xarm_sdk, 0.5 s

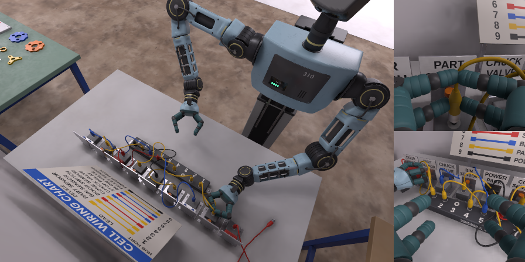R 394 -280 172, 86 39 -34, 42 -91 0, 64, tips 19 -40 123, 19 40 123, -19 40 123, -19 -40 123. L 603 -26 82, 97 -24 0, -24 -97 6, 0, tips 19 5 107, 19 -7 109, -19 -17 107, -19 7 108. Base. Camera 806 -30 930, -49 -24 -84, -52 85 6
right.set_servo_cartesian([394.4, -279.5, 171.8, -179.6, -70.2, 24.2])
right.set_gripper_position(483)
right.move_thumb(18.6, -40.0, 123.4)
right.move_index(18.6, 39.7, 123.5)
right.move_middle(-18.6, 39.9, 123.3)
right.move_ring(-18.6, -39.7, 123.4)
left.set_servo_cartesian([603.3, -26.2, 81.6, 88.6, -86.8, 77.7])
left.set_gripper_position(0)
left.move_thumb(18.6, 4.6, 107.2)
left.move_index(18.6, -7.2, 109.0)
left.move_middle(-18.6, -17.1, 107.3)
left.move_ring(-18.6, 7.0, 108.4)
base.move(0.0, 0.0, 0.0)

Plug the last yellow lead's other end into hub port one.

right.set_servo_cartesian([394.0, -279.6, 171.9, -179.7, -70.2, 24.3])
right.set_gripper_position(482)
right.move_thumb(18.6, -39.5, 123.5)
right.move_middle(-18.6, 40.4, 123.2)
left.set_servo_cartesian([600.8, -25.7, 67.9, 88.9, -86.6, 77.4])
left.move_thumb(18.6, -4.1, 100.0)
left.move_index(18.6, 7.8, 95.1)
left.move_middle(-18.6, -2.5, 97.5)
left.move_ring(-18.6, -7.7, 95.6)
base.move(0.0, 0.1, 0.0)
